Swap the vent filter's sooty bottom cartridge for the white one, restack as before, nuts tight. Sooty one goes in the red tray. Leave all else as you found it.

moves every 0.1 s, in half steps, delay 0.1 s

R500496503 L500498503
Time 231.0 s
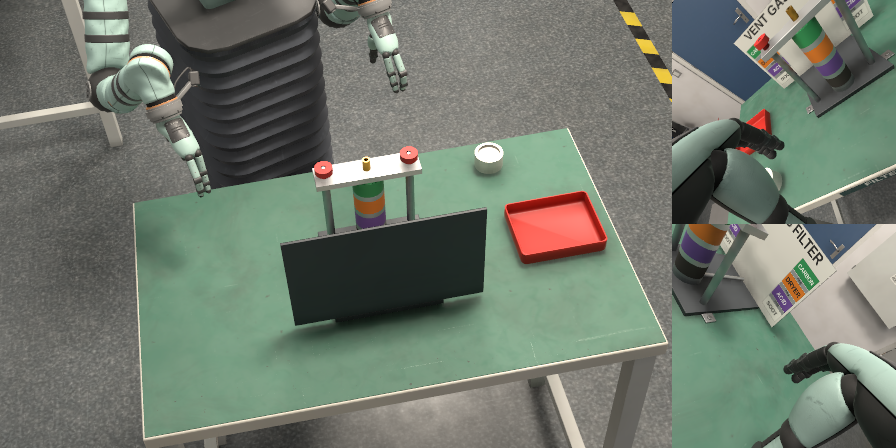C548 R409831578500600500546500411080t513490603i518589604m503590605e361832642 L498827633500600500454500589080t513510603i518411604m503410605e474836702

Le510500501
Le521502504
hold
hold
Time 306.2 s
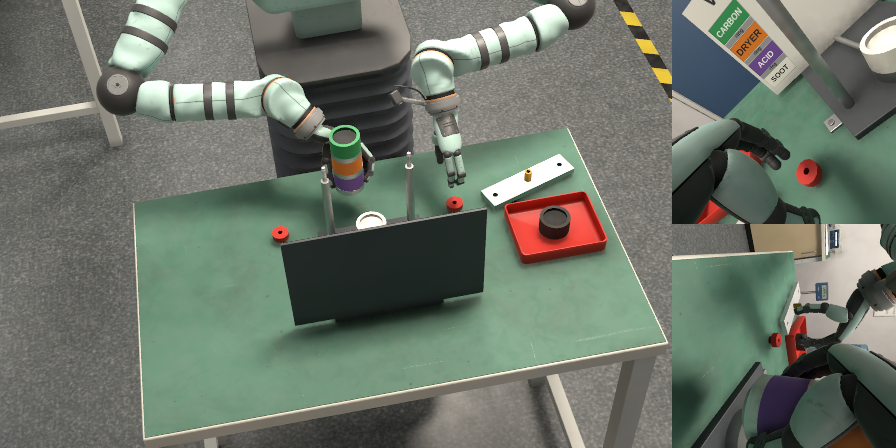C548 R480849585514579440599495516048t513507604i518568605m504568605e379805607 L527854593499600499467500594051t513491605i518427606m503427605e588800647

R524496460 L605506511501486499500
R514494456 L602506511499488499500
R506494453 L594506511499488499500e532454547
R504496455 L581504510500490500500
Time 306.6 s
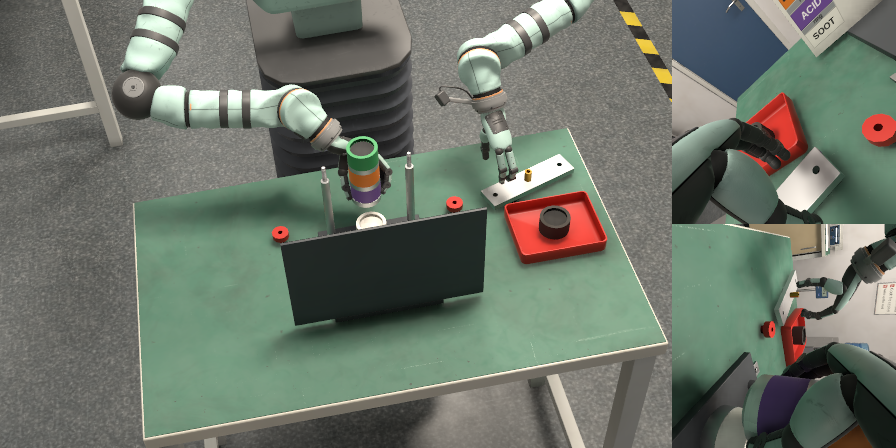C548 R487849577514579440599495516048t513507604i518568605m504568605e386803602 L550856595499600500458500591056t513495605i518426606m504426605e598791661

R503496462 L557502507500492500500
R502496469 L534500505
R501498476 L514498502
R502498483
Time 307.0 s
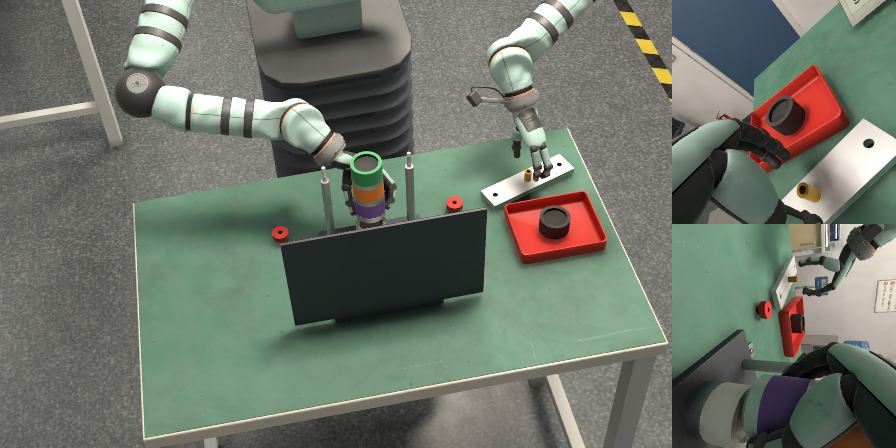C548 R488850567514579440599495516048t513507604i518568605m504568605e389799599 L564857597499600500453500588056t513495605i518426606m504426605e602784667

R500498492
hold
hold
hold
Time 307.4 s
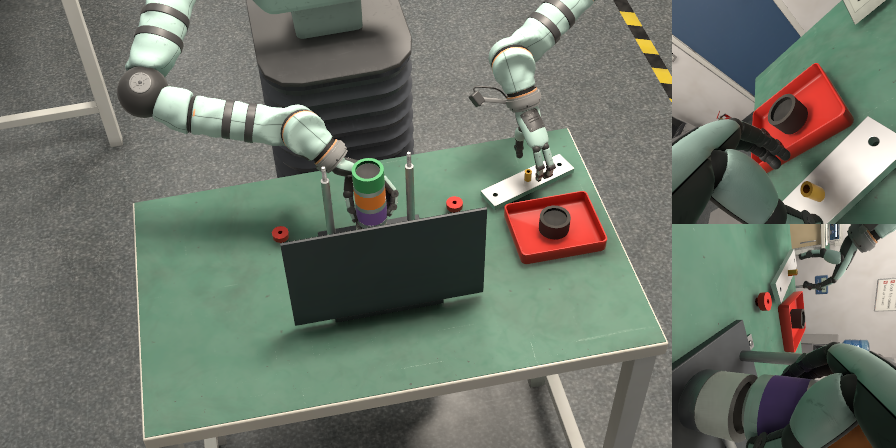C548 R489850565514579440599494516048t513507604i518568605m504568605e390798598 L565857597499600500453500588056t513495605i518426606m504426605e602784667

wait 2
R496496504 L496496502
hold
L496496502
hold
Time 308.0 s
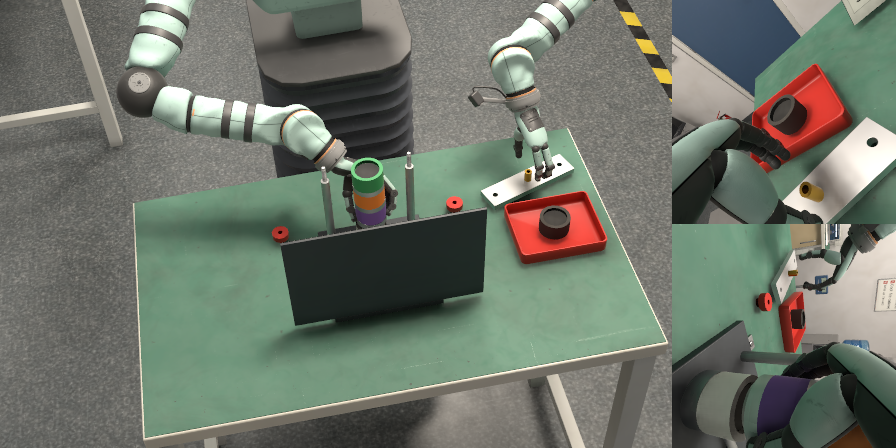C548 R488850565514579440599494516048t513507604i518568605m504568605e390798599 L564857597499600500453500588056t513495605i518426606m504426605e602784667

Rt499524496
hold
R497496503497500497500
R496494502493500496500
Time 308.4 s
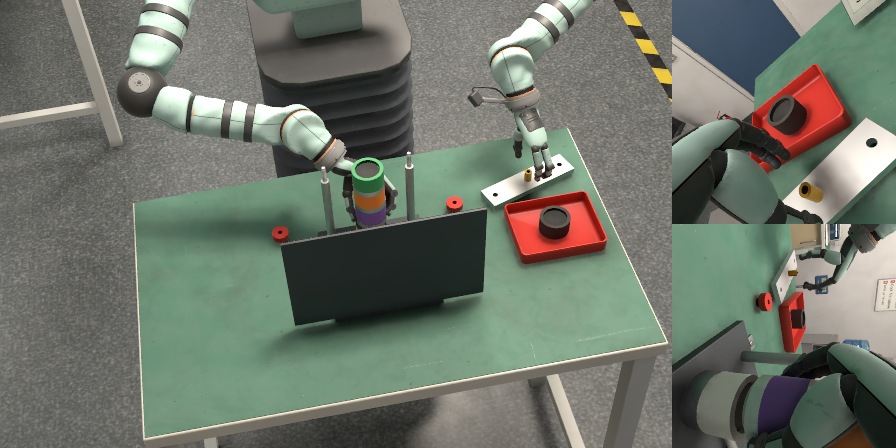C548 R488850565514579440599494516048t512507604i518568605m504568605e390798599 L564857596499600500453500588056t513495605i518426606m504426605e602785667

R496494502493500496500
R496494502493500496500
hold
hold
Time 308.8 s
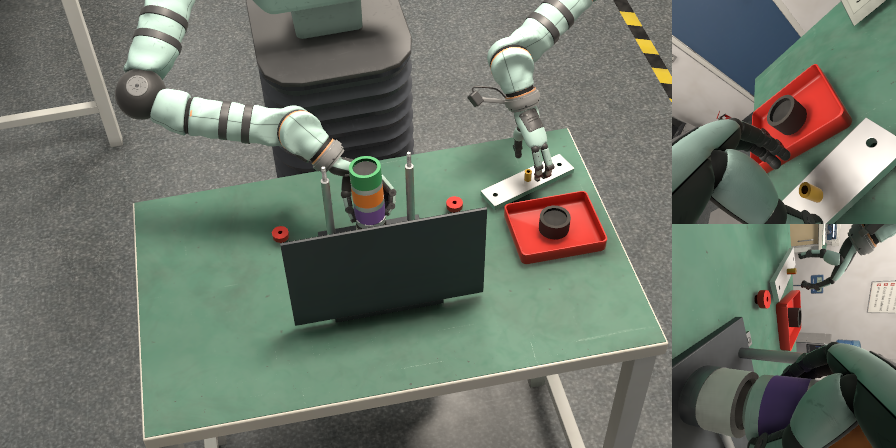C548 R488850565516575436598492516048t512507604i518568605m504568605e388801601 L564857597499600500453500588056t513495605i518426606m504426605e602785667

R499496504499500499500
hold
hold
R499498501t501524497 L497504503
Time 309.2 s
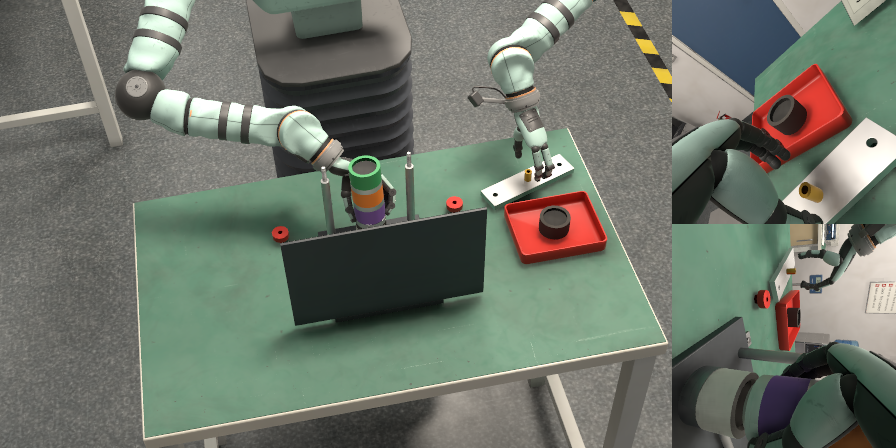C548 R488850565517575436598492516048t512507604i518568605m504568605e388802601 L564857596499600500453500588056t513495605i518426606m504426605e602785667

R499502501 L499512504501498499500
R499504504 L499516504
R499502504 L497518503
R497498503 L497520503
